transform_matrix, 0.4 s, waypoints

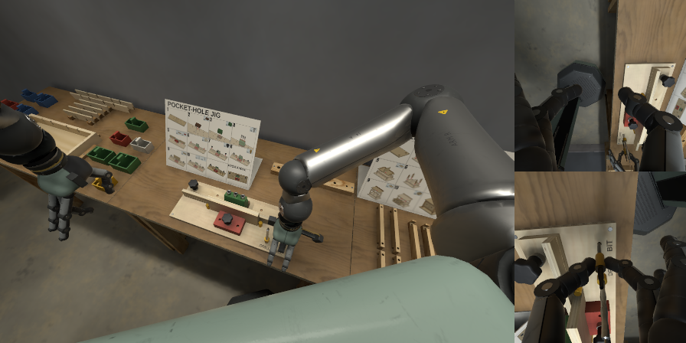R 313 -140 89, -2 2 -100, -86 51 3, 7, tips 0 -13 145, 23 78 145, 0 12 146, -23 78 145. L 464 343 276, 1 0 -100, 80 -60 1, 44, tips 0 32 145, 23 -100 132, 0 -30 146, -23 -103 129. Base. Head -12 53. Camera 128 -15 733, 59 -12 -80, -20 -98 0
right matrix: -0.515 -0.857 -0.024 0.313 -0.857 0.515 0.019 -0.140 -0.004 0.030 -1.000 0.089; gripper: 0.007; thumb: 0.000 -0.013 0.145; index: 0.023 0.078 0.145; middle: 0.000 0.012 0.146; ring: -0.023 0.078 0.145
left matrix: 0.596 0.803 0.013 0.464 0.803 -0.596 -0.001 0.343 0.007 0.011 -1.000 0.276; gripper: 0.044; thumb: 0.000 0.032 0.145; index: 0.023 -0.100 0.132; middle: 0.000 -0.030 0.146; ring: -0.023 -0.103 0.129
base: 0.000 0.000 0.000
head: -0.205 0.918

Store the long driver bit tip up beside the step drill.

right matrix: -0.515 -0.857 -0.024 0.312 -0.857 0.515 0.020 -0.141 -0.004 0.031 -1.000 0.080; gripper: 0.000; thumb: 0.000 -0.001 0.139; middle: 0.000 -0.008 0.137; ring: -0.023 0.079 0.145
left matrix: 0.595 0.803 -0.002 0.464 0.803 -0.595 -0.003 0.344 -0.004 0.000 -1.000 0.276; gripper: 0.045; index: 0.023 -0.103 0.128; middle: 0.000 -0.031 0.146; ring: -0.023 -0.103 0.128
